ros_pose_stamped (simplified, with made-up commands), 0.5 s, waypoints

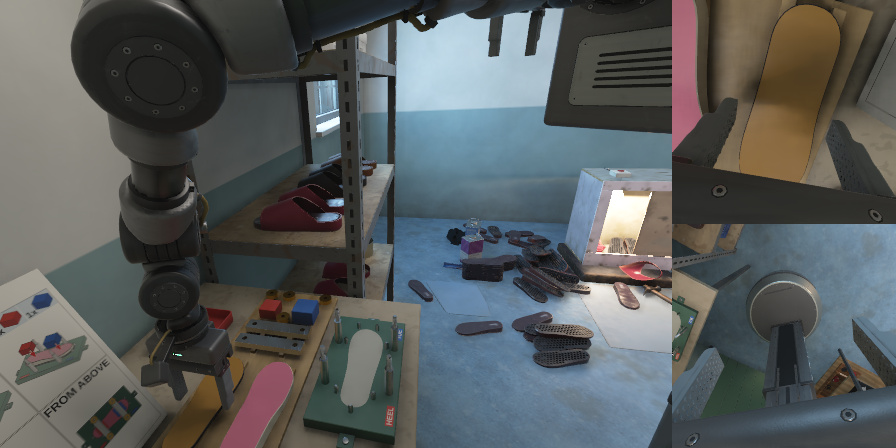R 377 -88 536, 0 0 -100, 0 -100 0, 110. L 316 653 43, 0 0 -100, 68 74 0, 76. Base. Camera -138 632 488, 82 -43 -38, -48 -87 -6
right_pose: {position: {x: 0.3774, y: -0.0883, z: 0.5364}, orientation: {x: -1.000, y: 0.000, z: 0.000, w: 0.000}}
right_gripper: {position: 0.1100}
left_pose: {position: {x: 0.3164, y: 0.6530, z: 0.0426}, orientation: {x: -0.364, y: -0.932, z: 0.001, w: 0.000}}
left_gripper: {position: 0.0760}
base: {forward: 0.0000, left: 0.0000, turn_left: 0.000}

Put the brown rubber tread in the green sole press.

right_pose: {position: {x: 0.3770, y: -0.0883, z: 0.5369}, orientation: {x: -1.000, y: 0.001, z: 0.000, w: 0.000}}
left_pose: {position: {x: 0.3167, y: 0.6530, z: 0.0312}, orientation: {x: -0.366, y: -0.931, z: -0.003, w: -0.001}}
left_gripper: {position: 0.0500}
base: {forward: 0.0001, left: 0.0000, turn_left: -0.001}
